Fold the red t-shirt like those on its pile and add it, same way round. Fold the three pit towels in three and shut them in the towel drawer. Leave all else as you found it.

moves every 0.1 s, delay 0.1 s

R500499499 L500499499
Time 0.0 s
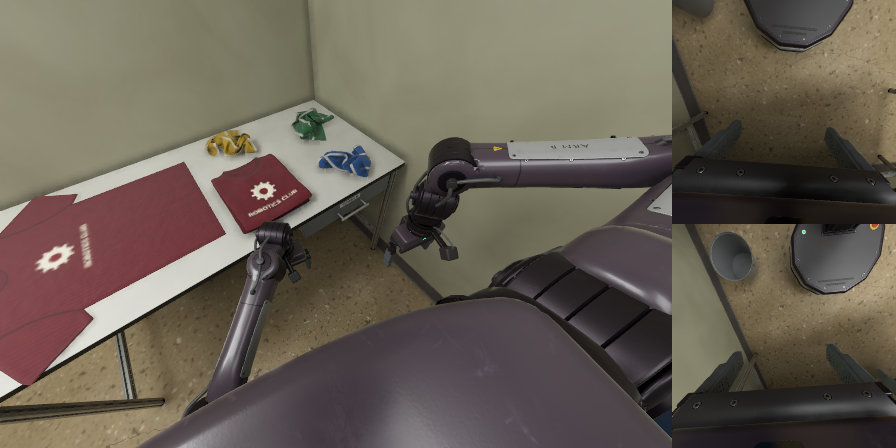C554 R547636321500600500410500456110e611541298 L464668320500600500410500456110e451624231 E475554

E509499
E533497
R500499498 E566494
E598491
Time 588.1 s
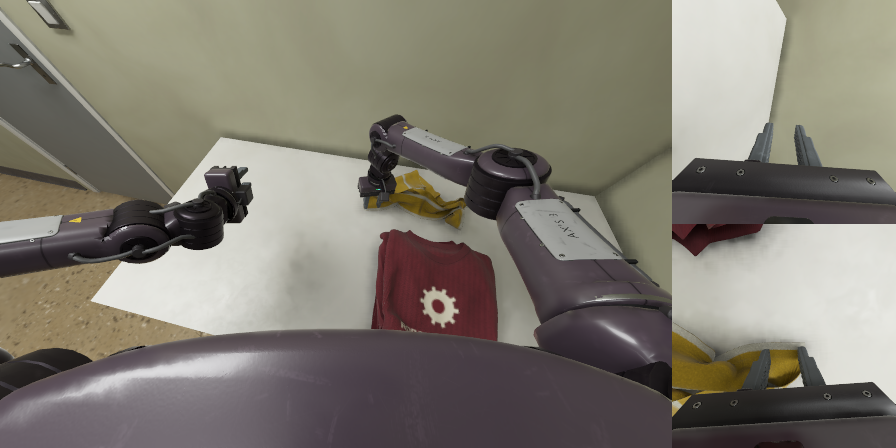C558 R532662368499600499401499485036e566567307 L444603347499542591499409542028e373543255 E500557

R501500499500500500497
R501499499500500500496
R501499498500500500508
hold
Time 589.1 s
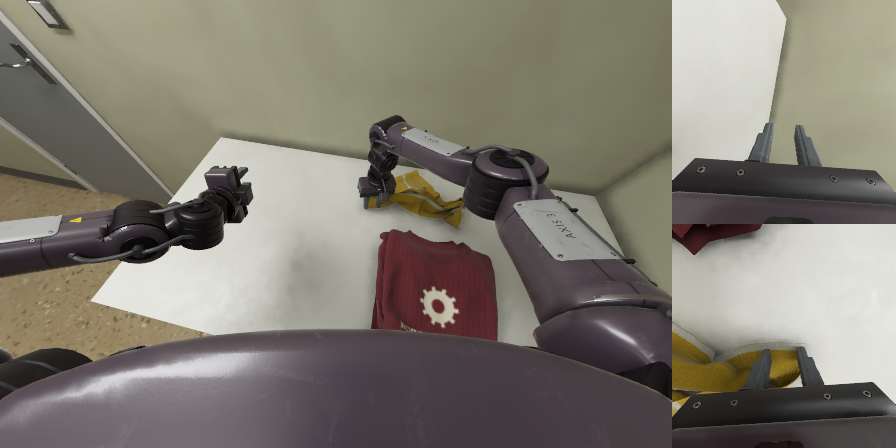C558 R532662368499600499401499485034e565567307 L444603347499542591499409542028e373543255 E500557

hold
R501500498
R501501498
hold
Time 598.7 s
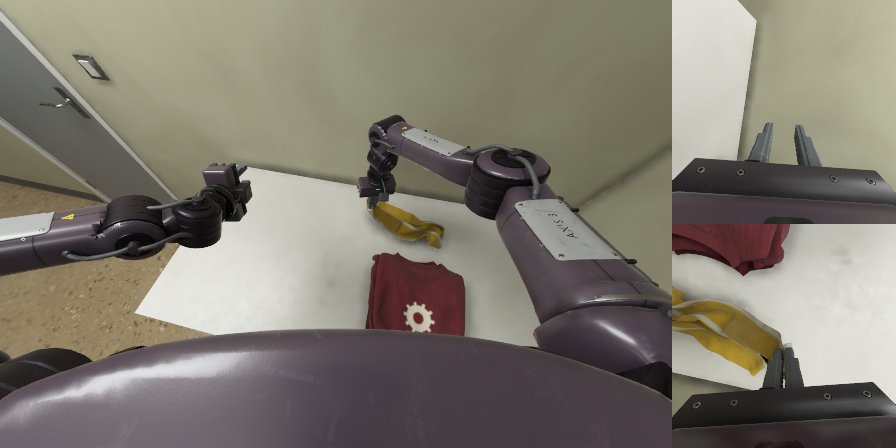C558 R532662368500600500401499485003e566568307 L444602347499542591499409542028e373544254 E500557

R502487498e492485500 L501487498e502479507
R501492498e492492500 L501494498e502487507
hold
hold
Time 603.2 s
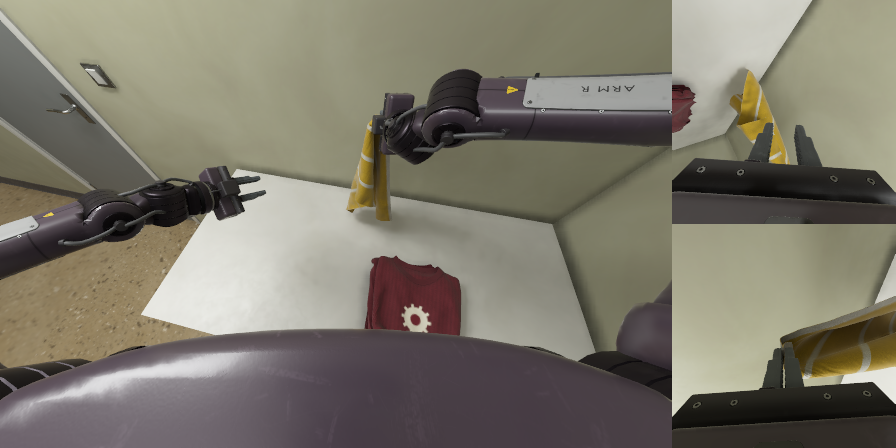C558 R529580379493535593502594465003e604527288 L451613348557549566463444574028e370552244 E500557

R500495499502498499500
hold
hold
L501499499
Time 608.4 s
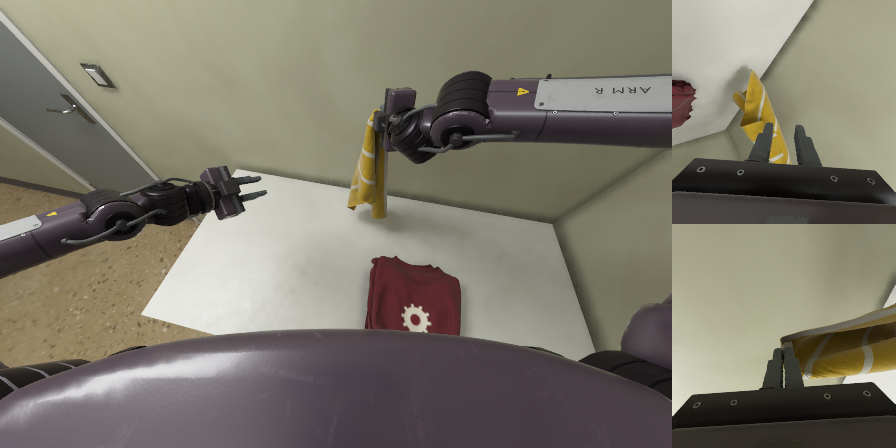C558 R528579379491534594503594466003e604527288 L451614348558548566463444574028e370552244 E500557

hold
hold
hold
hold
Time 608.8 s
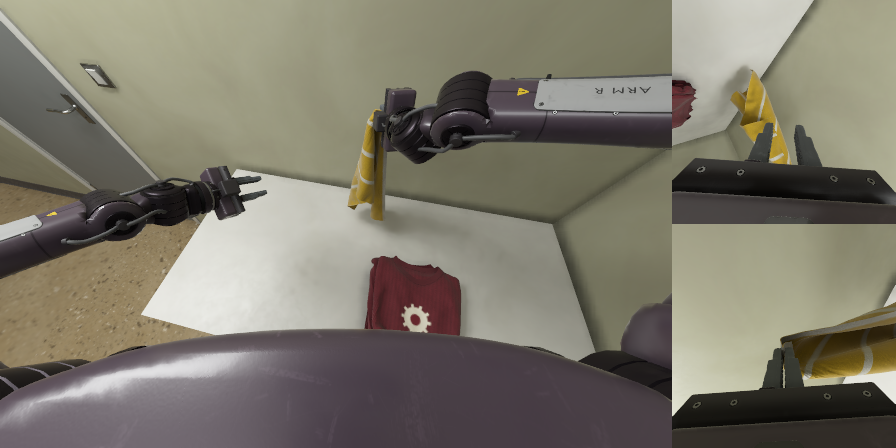C558 R528579379491534594503594466003e604527288 L451614348558548566463444574028e370552244 E500557

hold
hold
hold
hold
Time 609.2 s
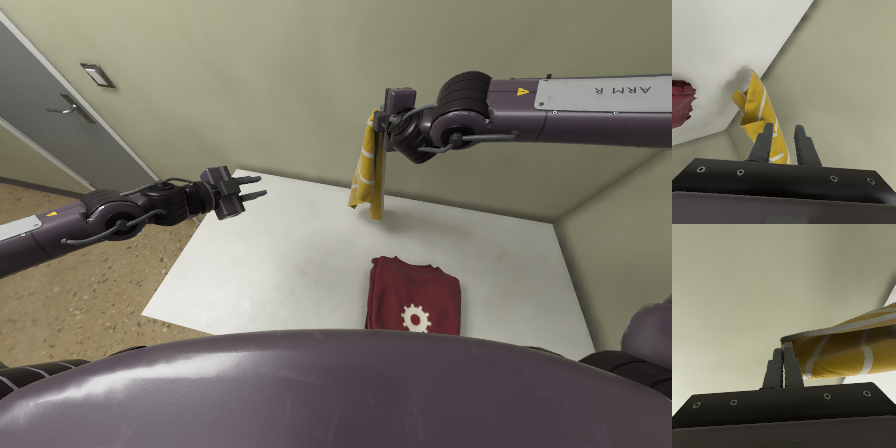C558 R528579379491534594503594466003e604527288 L451614348558548566463444574028e370552244 E500557

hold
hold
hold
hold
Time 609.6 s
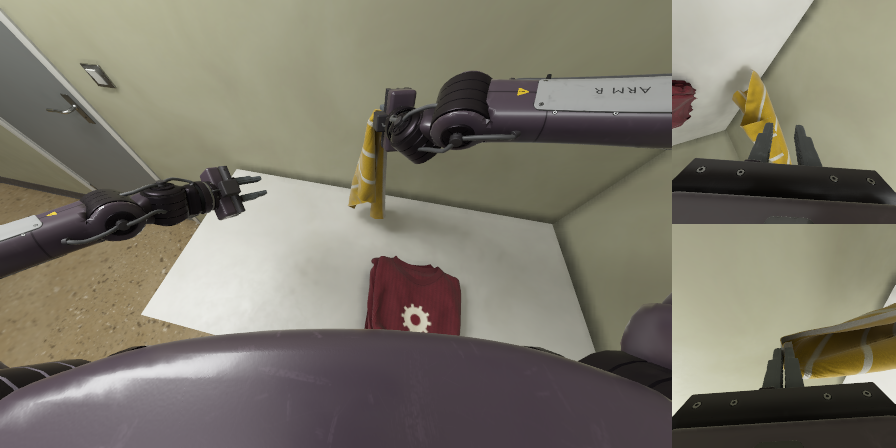C558 R528579379491534594503594466003e604527288 L451614348558548566463444574028e370552244 E500557

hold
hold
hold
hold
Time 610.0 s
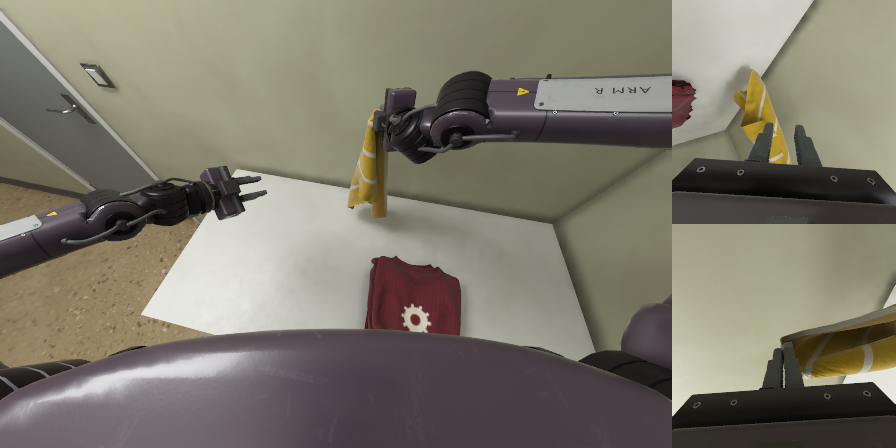C558 R528579379491534594503594466003e604527288 L451614348558548566463444574028e370552244 E500557

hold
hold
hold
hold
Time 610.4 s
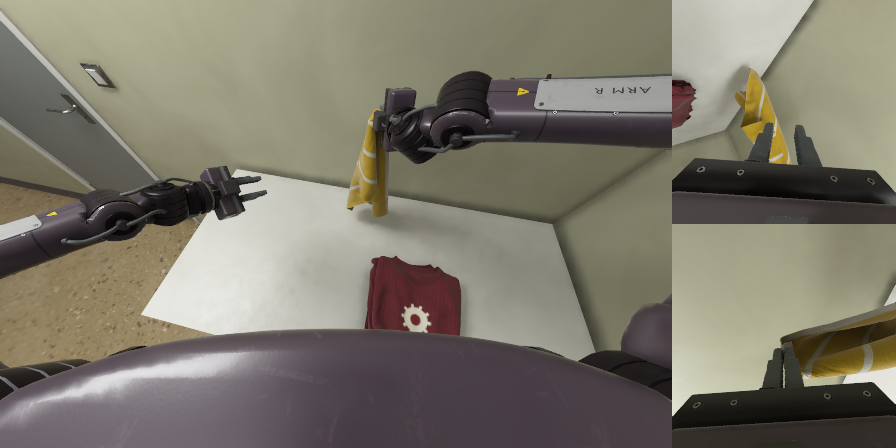C558 R528579379491534594503594466003e604527288 L451614348558548566463444574028e370552244 E500557

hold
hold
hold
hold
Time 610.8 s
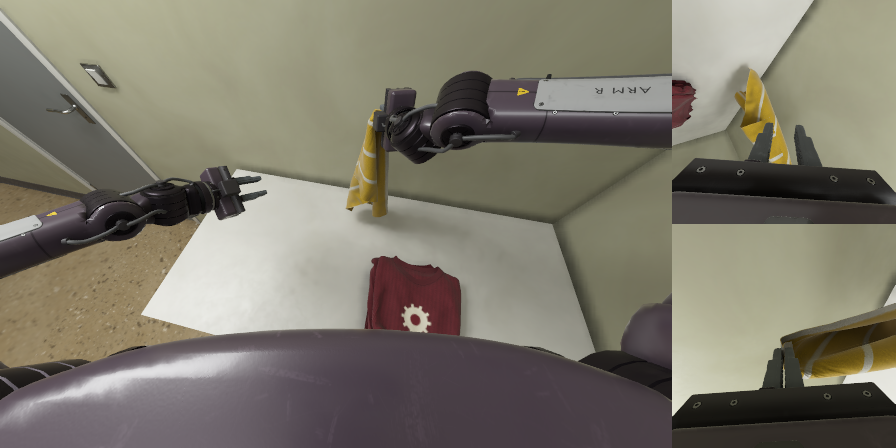C558 R528579379491534594503594466003e604527288 L451614348558548566463444574028e370552244 E500557

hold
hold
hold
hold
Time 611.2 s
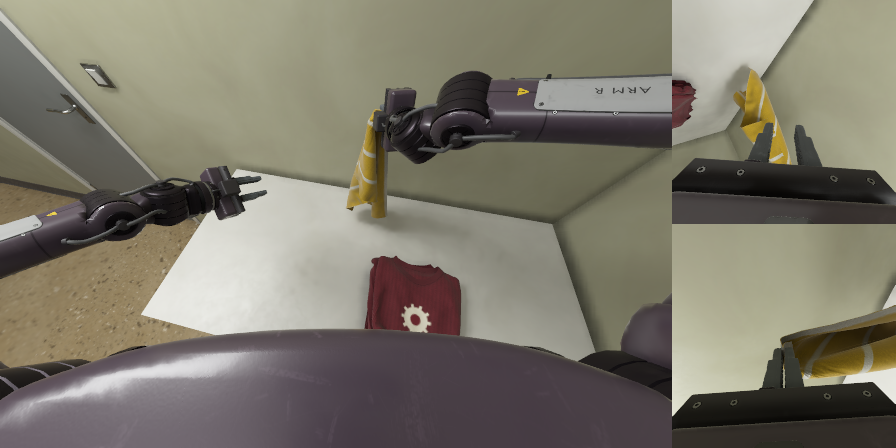C558 R528579379491534594503594466003e604527288 L451614348558548566463444574028e370552244 E500557

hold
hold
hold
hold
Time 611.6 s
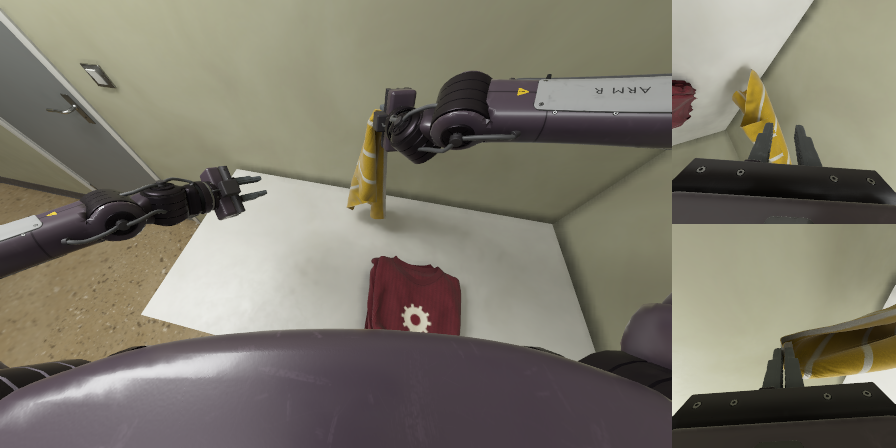C558 R528579379491534594503594466003e604527288 L451614348558548566463444574028e370552244 E500557

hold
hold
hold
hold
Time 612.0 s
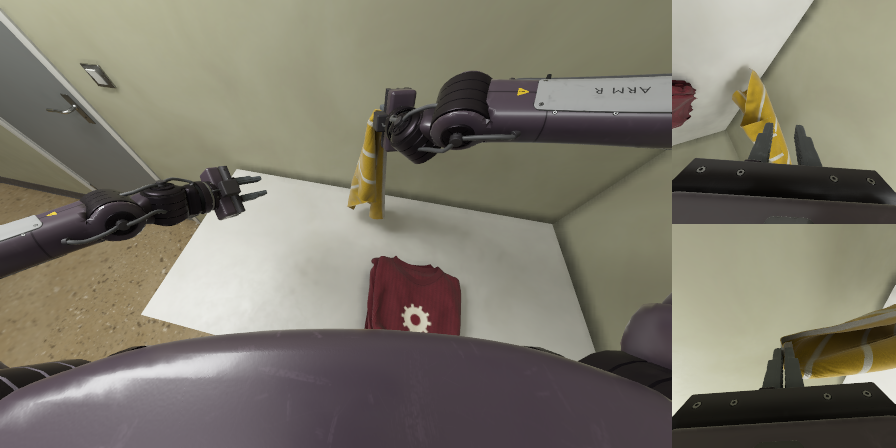C558 R528579379491534594503594466003e604527288 L451614348558548566463444574028e370552244 E500557

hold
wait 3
R499494497500494500500 L504500498499501498500
R498488496500487500500 L506501498498502495500
R498485495500485500500 L507502499497503494500
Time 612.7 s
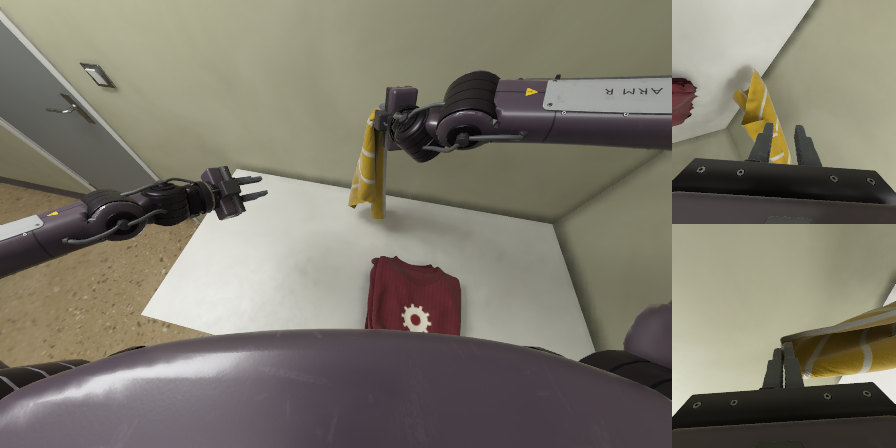C558 R528576378483534592506594466003e609526284 L452614348561547564462447575028e371552245 E500557

R498485495500485501500 L508502499497503494500
R498485495500485501500 L507501499497503494500
R498486495500485500500 L506502499497503495500
R496485495501484500500e510503487 L506502499497502494500
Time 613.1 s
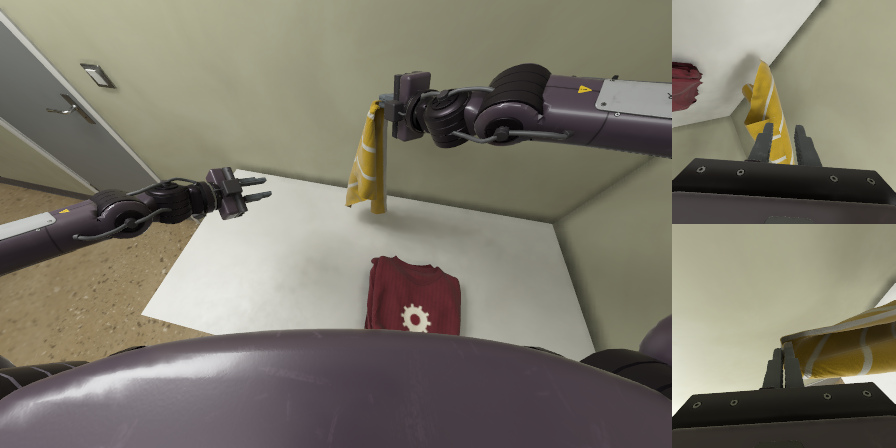C558 R526570377462535586514594468003e616528276 L455615349568545559461454580028e371552248 E500557

R496486495501484500500e507500489 L505501499497502494500
R497486494500485500500e506501491 L506501498497503494500
R498486494500485500500 L506501498498503494500
R498485494500485500500 L506502498498502494500
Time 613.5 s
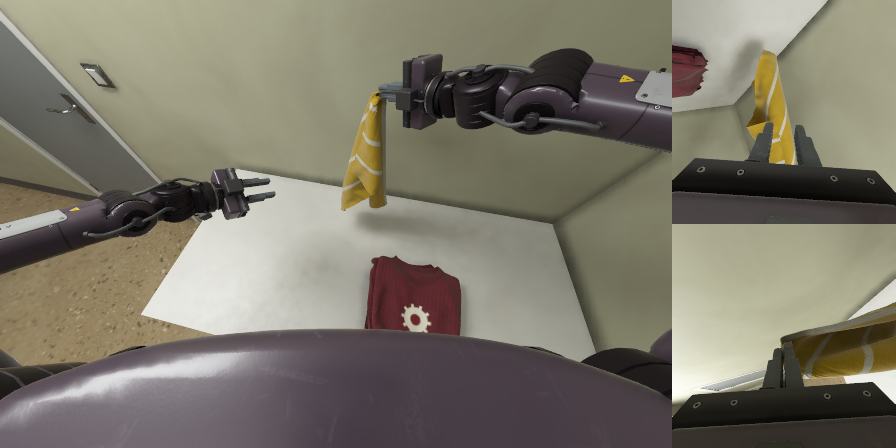C558 R525564375443534575521594473003e619529271 L457616348574540554460461583028e372552251 E500557

R498486494500485501500 L506501499497502495500
R498486494500485501500 L506502499497503495500
R499487493500486500500 L506501499497503494500
R498487493500486500500 L507501498497502494500
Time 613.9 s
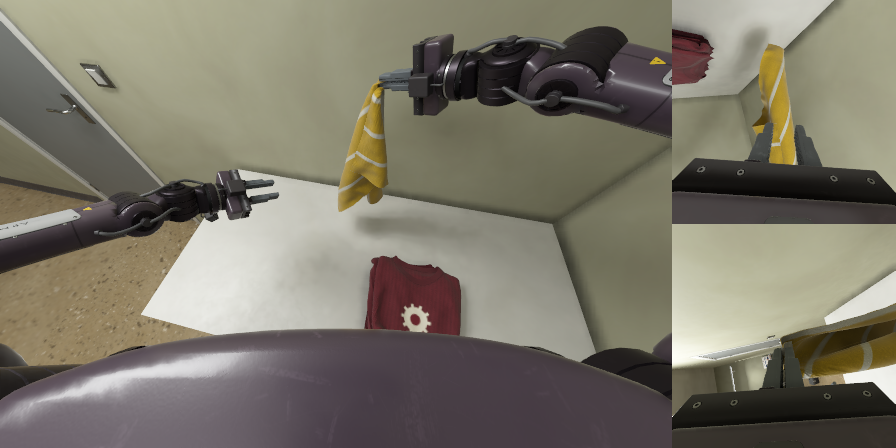C558 R524559373429534562525594477003e620529269 L459617349578537550460468586028e372553254 E500557

R497490493500485500500 L507501498498502494500
R497495492500485499500 L509501497498503494500
R498498493500485498500 L511501497497503494500
R498499493500485498500 L511501498497502494500
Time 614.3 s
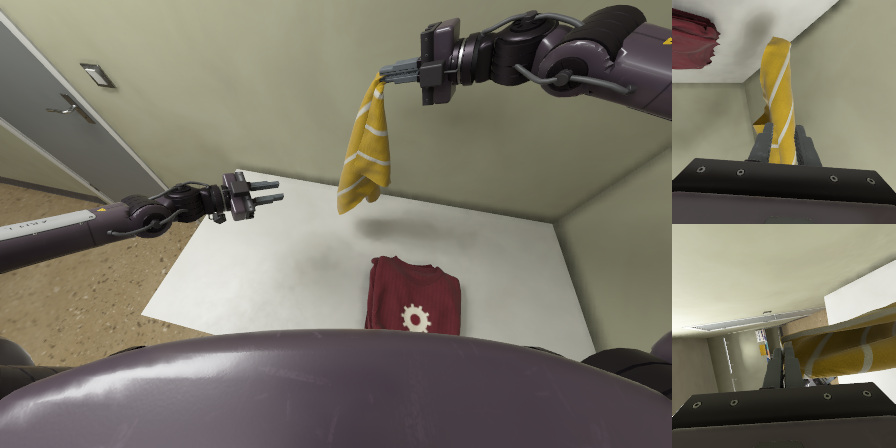C558 R522556370418535545531594483003e619529270 L463618348583531546461475589028e373554257 E500557

R498500493500485499500e491495512 L511501497497502494500
R498500492500485499500 L511501497497503494500
R499499492500485498500 L511501497497503493500
R499499492499486498500 L511500496497502493500
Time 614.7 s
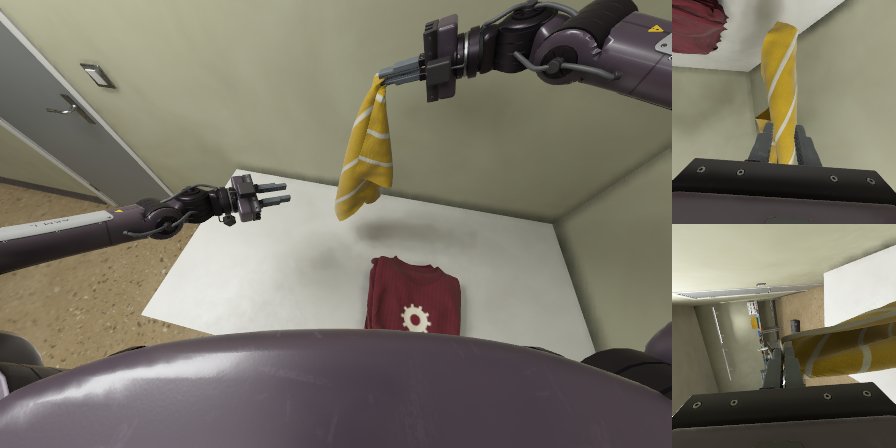C558 R521556367410538522537593492003e615527276 L469619347588524540463484591028e376557263 E500557

R498499492499486499500 L510501497497502494500
R498499492500485499500 L511501497497503494500
R499499492500485499500 L511501497497503494500
R499499492500485499500 L511500497497503494500
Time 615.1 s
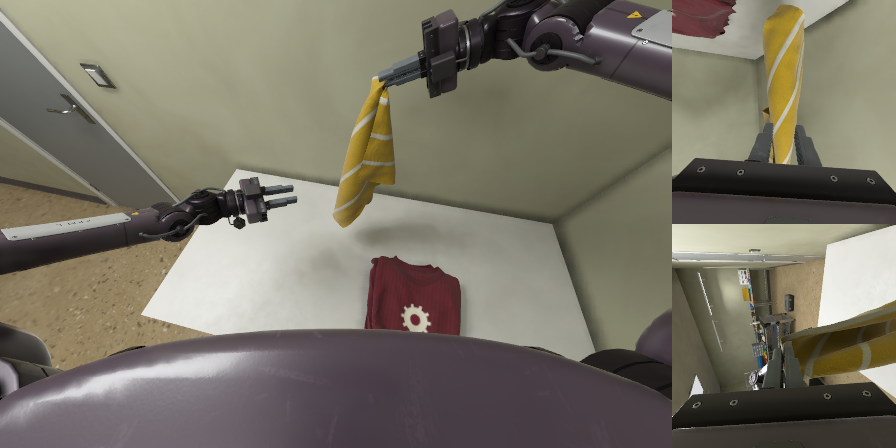C558 R521556365408539504539592499003e612526280 L473619347591518536465491593028e377559266 E500557

R500500492500485498500 L510501497497502494500
R500499492500486498500 L510500497498502494500
R500499492500487499500 L509500497498502494500
R500499495500491499500 L506500497
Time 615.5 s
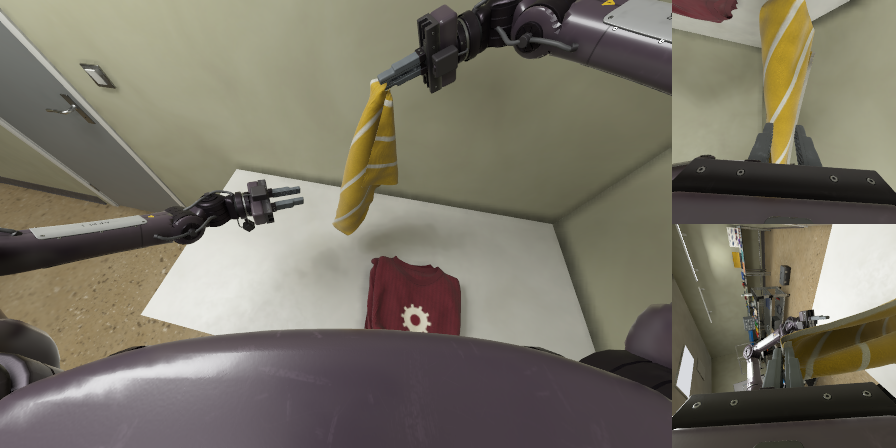C558 R521556361411542481541591509003e604525287 L478620346594510532468499595028e380564270 E500557

R500499497
L501499498500500500500
L501499498
hold
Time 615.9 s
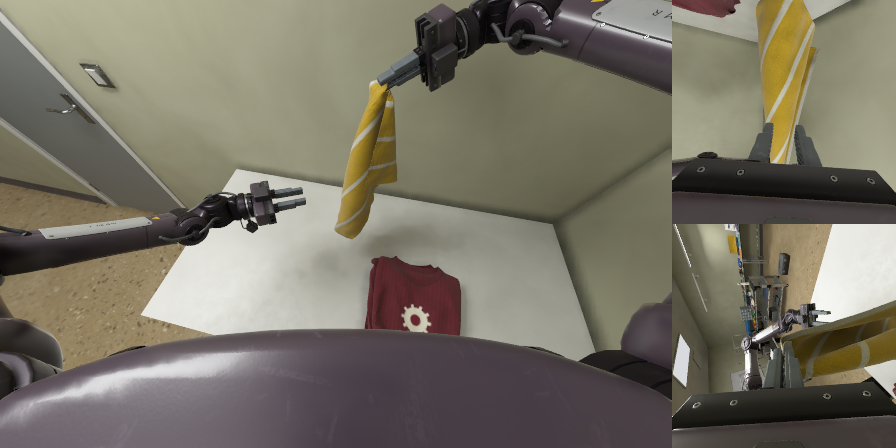C558 R521556361412542479541591510003e603525288 L478620346594509531468500595028e380564270 E500557

hold
L499500500
hold
hold
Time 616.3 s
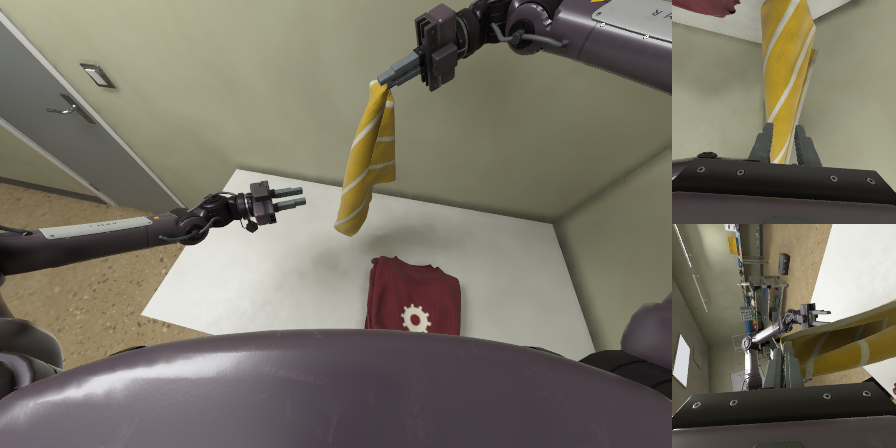C558 R521556361412542479541591510003e603525288 L478620346594509531468500595028e380564270 E500557

L500499499
hold
hold
hold
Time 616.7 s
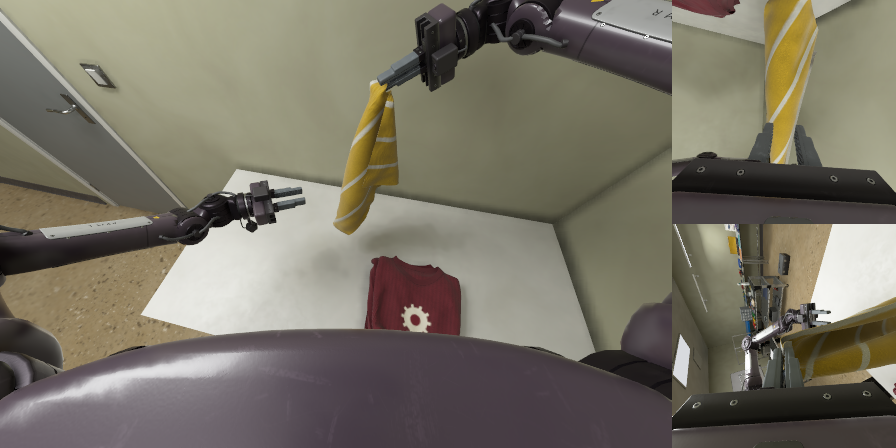C558 R521556361412542479541591510003e603525288 L478620346594509531468500595028e380564270 E500557

hold
B500501500
B498505499
B494513496
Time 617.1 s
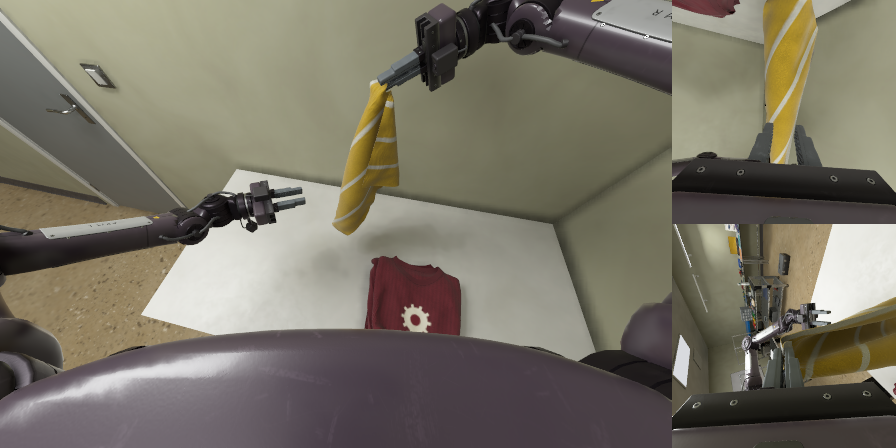C558 R520556361412542479541591510003e602525288 L478620346594510531468500595028e380564270 E500557

B490521493
R495497496500500500500 B487529490
B484537488
R496499497 B481544486
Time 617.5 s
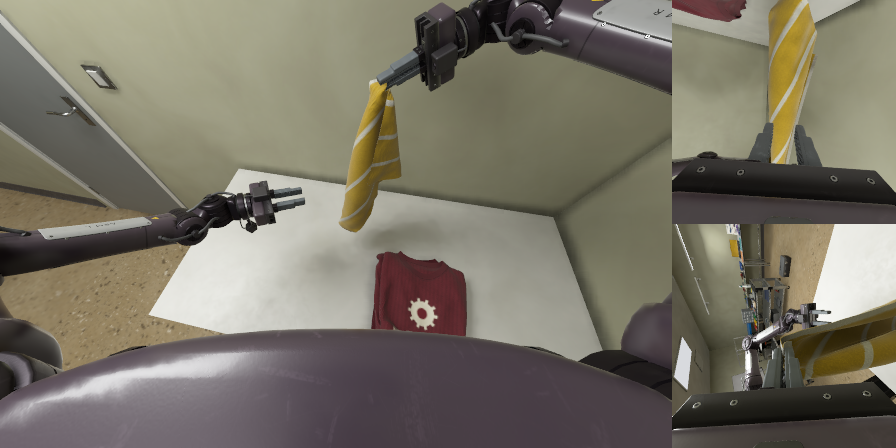C558 R520556361412542479541591510003e603525289 L477620346594510531468500595028e381564270 E500557

B479549484
R499500499 B478553483
B476556481
L500499499 B475558480
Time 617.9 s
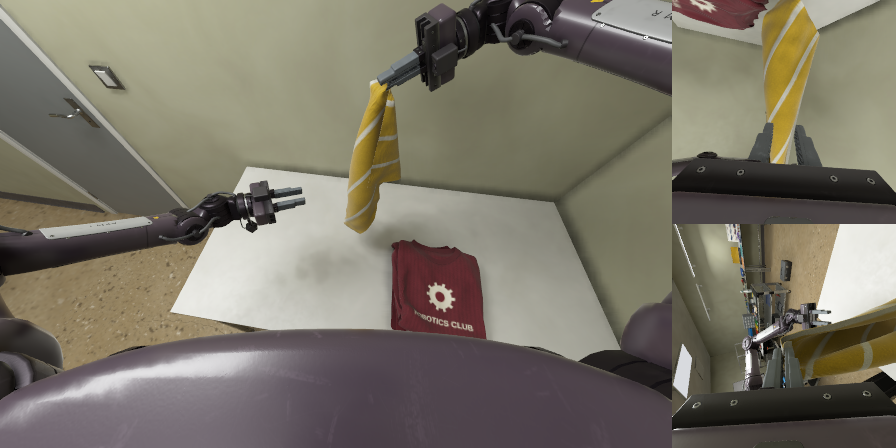C558 R521556361412542479541591510003e603525288 L478620346594509531468500595028e380564270 E500557

B474560480
B475560481
B475558481
B476555482
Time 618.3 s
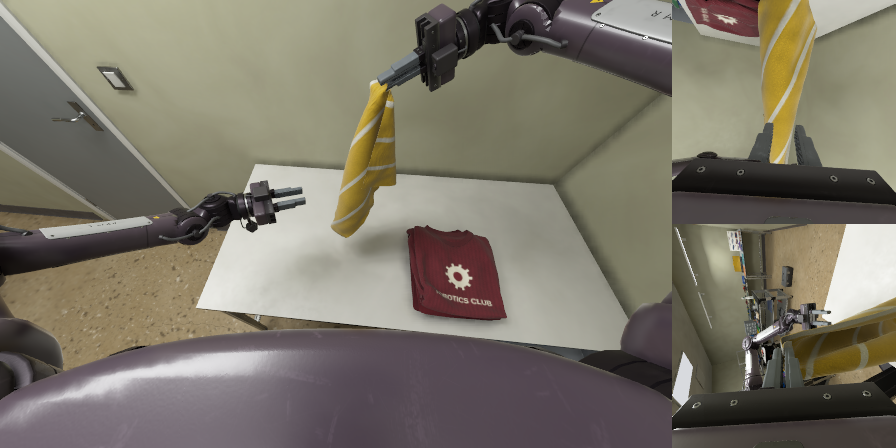C558 R521556361412542479541591510003e603526288 L478620346594509532468500595028e381564271 E500557

B478551483
B481546485
B483540487
B486533489
